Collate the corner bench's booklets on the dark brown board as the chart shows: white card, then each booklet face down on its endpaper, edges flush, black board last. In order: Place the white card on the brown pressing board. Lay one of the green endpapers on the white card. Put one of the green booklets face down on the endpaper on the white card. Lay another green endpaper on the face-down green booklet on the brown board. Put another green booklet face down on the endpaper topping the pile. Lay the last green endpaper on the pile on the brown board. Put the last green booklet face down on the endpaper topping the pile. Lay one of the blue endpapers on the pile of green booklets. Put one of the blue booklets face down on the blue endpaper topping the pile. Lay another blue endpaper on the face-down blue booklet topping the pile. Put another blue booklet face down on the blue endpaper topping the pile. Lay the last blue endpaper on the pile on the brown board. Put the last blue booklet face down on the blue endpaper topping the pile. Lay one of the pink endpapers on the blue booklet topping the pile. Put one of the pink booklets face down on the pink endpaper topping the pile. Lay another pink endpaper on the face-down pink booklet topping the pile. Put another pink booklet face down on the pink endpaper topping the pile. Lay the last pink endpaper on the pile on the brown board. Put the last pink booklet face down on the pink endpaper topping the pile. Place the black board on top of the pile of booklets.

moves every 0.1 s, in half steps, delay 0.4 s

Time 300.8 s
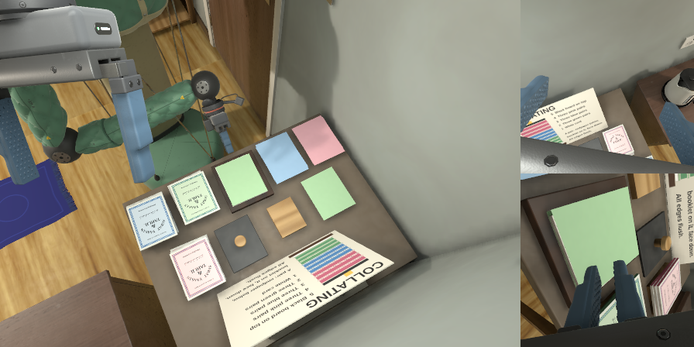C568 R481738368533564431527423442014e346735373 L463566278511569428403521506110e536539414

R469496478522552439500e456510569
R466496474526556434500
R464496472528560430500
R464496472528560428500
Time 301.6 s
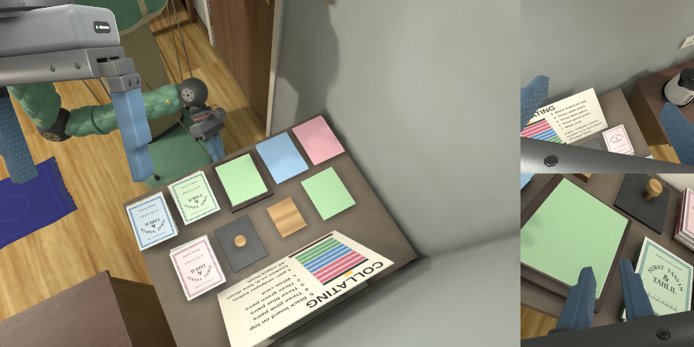C568 R473737361534562429448449431024e333739397 L463566278511569428403521506110e536539414

R464502472530558426500e499490606
R462502472531558422500e507486612
R462504472531558422500e517484613
R464504474531556422500e520482597
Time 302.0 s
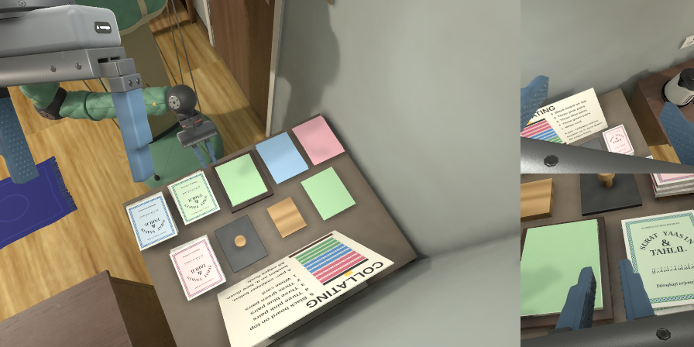C568 R464737354536559428408508461024e326738423 L463566278511569428403521506110e536539414

R466506474530552426500e510486560
R468506476528548432500e497492524
R473504478525542442500e497496510
R477504483519534453500e503496514
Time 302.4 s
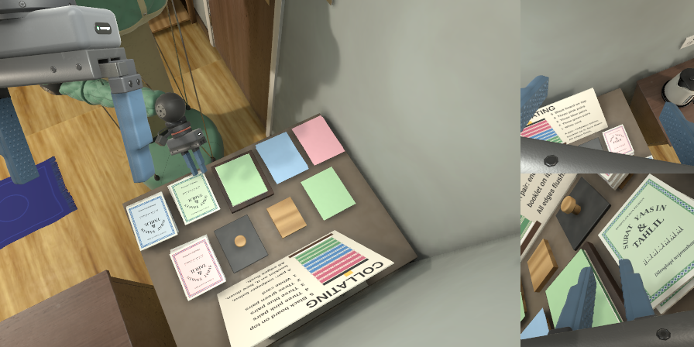C568 R457738347537556426421561507024e327734447 L463566278511569428403521506110e536539414

R485500489512522469500e502500504
R492498496507510484500
hold
hold
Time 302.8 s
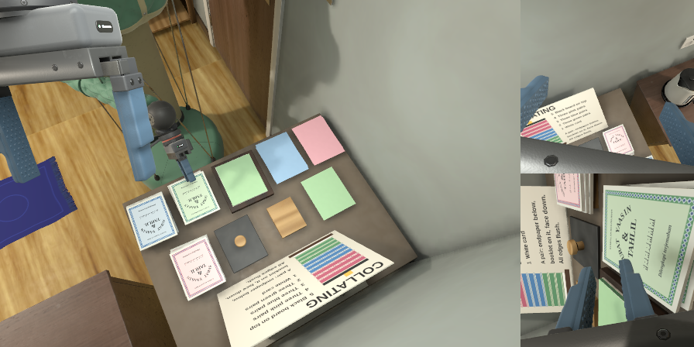C568 R451739342538554425464584542024e325732452 L463566278511569428402521506110e536539414

R500498502
hold
hold
R500498500
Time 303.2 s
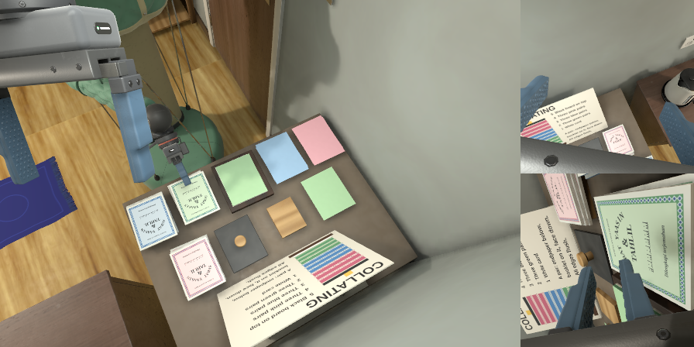C568 R449740341539553425476585548024e325732453 L463566278511569428403521506110e536539414

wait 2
R500498502
hold
R500500502
R502512496498500500500
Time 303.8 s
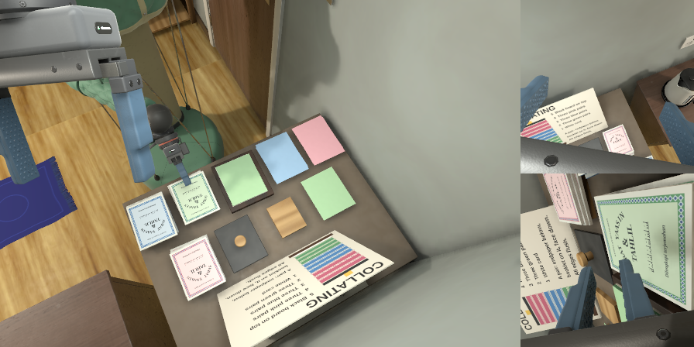C568 R450740341539553425476585548024e325732452 L463566278511569428403521506110e536539414

R503528490496502498500
R503538488494502498500e510504493
R503538490496502498500e507504492
R502526494e507504492
R500514500e508502496
R495506510e500500504
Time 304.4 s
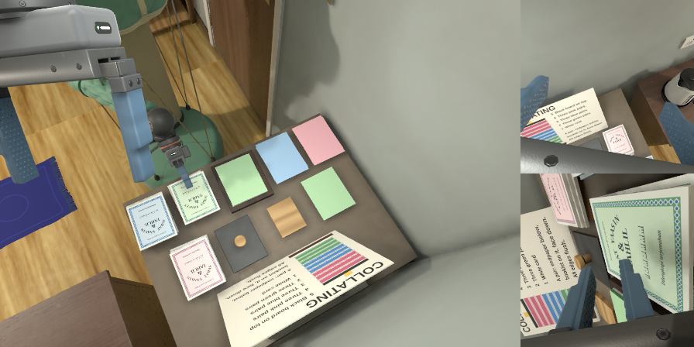C568 R450744339538552423477586546024e326732453 L463566278511569428403521506110e536539414

R491500521e495496510
R490500527500500500500e486496505
R490500527e480498493
R491494517e485502489
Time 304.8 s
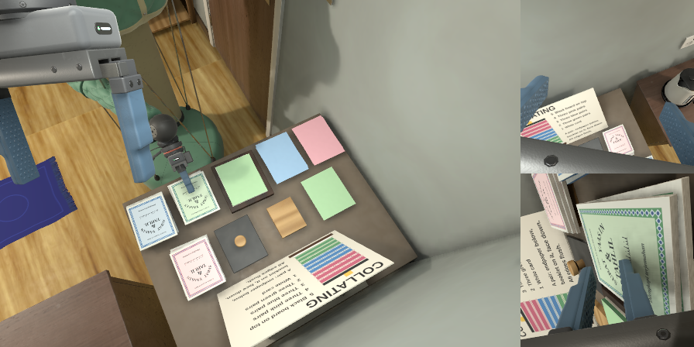C568 R451749338538550422478586545024e326732453 L463566278511569428403521506110e536539414

R493486508e496502492
R489476523500500500500e493494508
R481468545e473488512
R474466560e454486507
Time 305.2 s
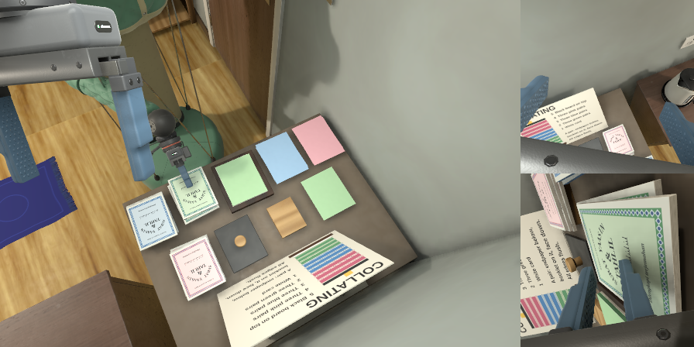C568 R449749343538550422478587545024e322730454 L463566278511569428403521506110e536539414

R470468560e452484505
R479480541e470488506
Re494498500
R500500502
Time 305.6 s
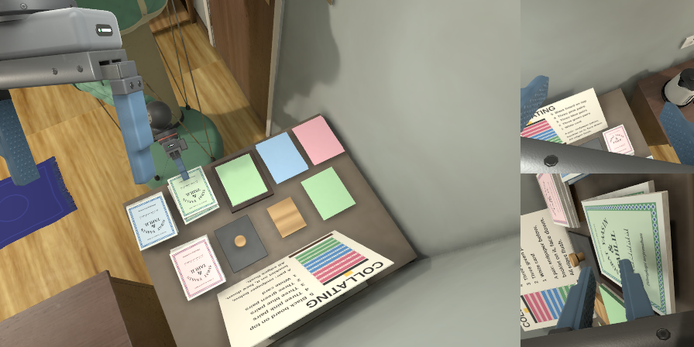C568 R446744349538550422478586545024e318729457 L463566277511569428402521506110e536539414

hold
hold
R498512504498500500500
R496526508496500498500
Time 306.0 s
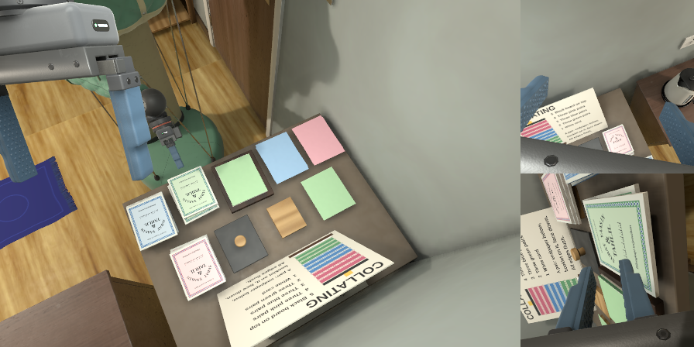C568 R442741355538550422478587545024e311726459 L463566278511569428403521506110e536539414

R496538508496500498500e494498502
R496542508496500496500e496500498
R498542504
R500538502
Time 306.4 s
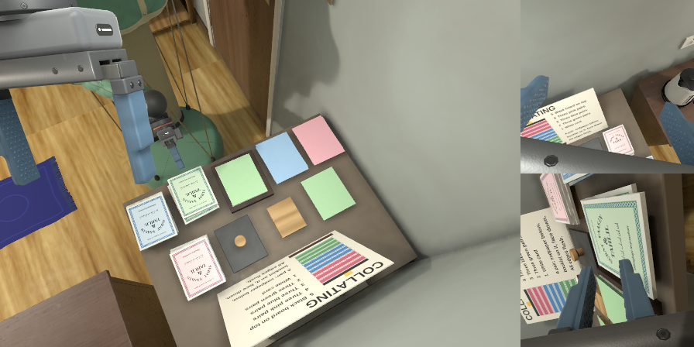C568 R443743355538550422478587544024e311726459 L463566277511569428402521506110e536539414

R502522498
R504512494
R505502488
R509498481
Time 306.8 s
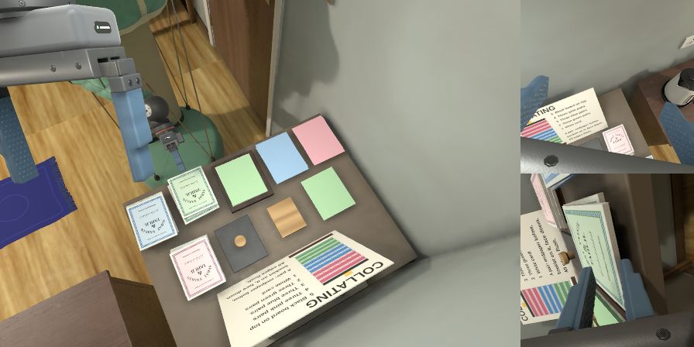C568 R442753356539547421480588542024e310725461 L463566278511569428403521506110e536539414

R507496486
hold
hold
R498498502
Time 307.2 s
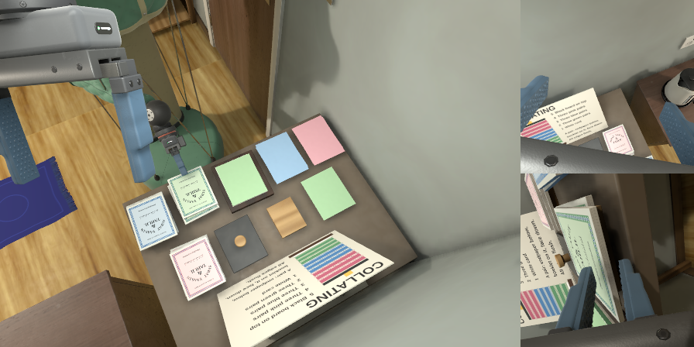C568 R443755354539547421479588542024e311725460 L463566278511569428402521506110e536539414

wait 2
R500482500490500497500e500500496
R502466500482500493500e498498504
R502460500479500491500e496498500
R500466498483500491476e493502490
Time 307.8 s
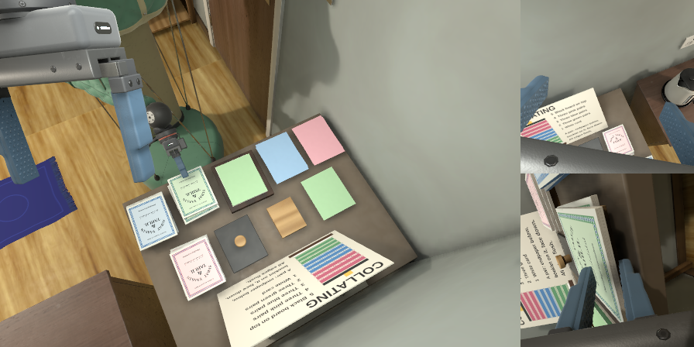C568 R444755353539547421479588542024e312726459 L463566278511569428403521506110e536539414

R500478500490500495500e495504486
R500490500e501504490
Re504504494
R500496502
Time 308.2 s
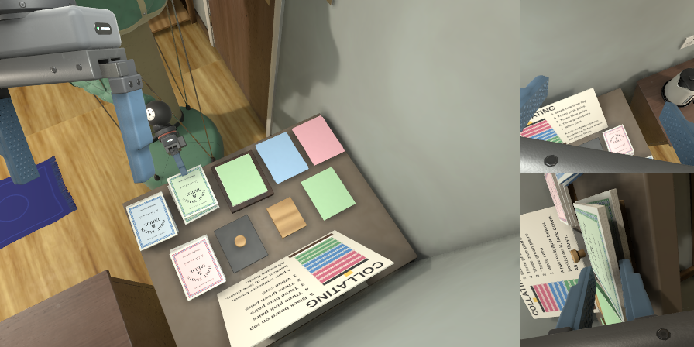C568 R444750352541538417483593534024e311725460 L463566278511569428403521506110e536539414

R502476502496496506500
R506448504491494513500
R512428503487492521500e502514466
R516422503480490529500e505518456
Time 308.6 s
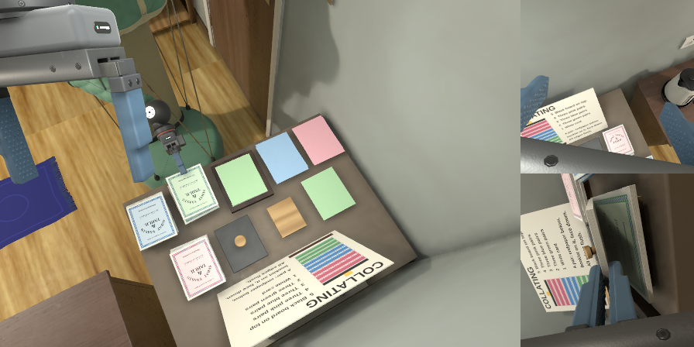C568 R444747352542532415486595529006e310725459 L463566278511569428403521506110e536539414

R522432505474484540500e509522443
R528446506471482550500e512524437
R537458512464478564500e519526425
R543464515459474577500e527528418
